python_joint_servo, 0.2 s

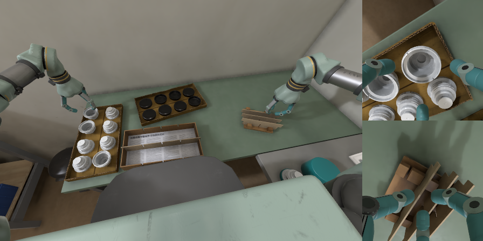R joints 82 77 -92 89 -120 95 7, 426 -538 83, 0 0 -100, -92 40 0, 25, tips 0 -21 146, 18 11 147, -18 11 147. L joints 84 39 -88 57 -126 104 -14, 619 363 103, 0 0 -100, 100 0 0, 79, tips 0 47 147, 41 -24 147, -41 -24 147. Torso joints 387. Base. Camera 97 -15 592, 57 -11 -81, -19 -98 0
right.servo_j([1.425, 1.346, -1.614, 1.558, -2.103, 1.658, 0.127])
right.gripper.move(0.025)
right.move_thumb(0.000, -0.021, 0.146)
right.move_index(0.018, 0.011, 0.147)
right.move_middle(-0.018, 0.011, 0.147)
left.servo_j([1.469, 0.679, -1.532, 0.999, -2.195, 1.816, -0.248])
left.gripper.move(0.079)
left.move_thumb(0.000, 0.047, 0.147)
left.move_index(0.041, -0.024, 0.147)
left.move_middle(-0.041, -0.024, 0.147)
torso.move(0.387)
base.move(0.000, 0.000, 0.000)

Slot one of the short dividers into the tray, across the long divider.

right.servo_j([1.362, 1.331, -1.615, 1.538, -2.079, 1.573, 0.166])
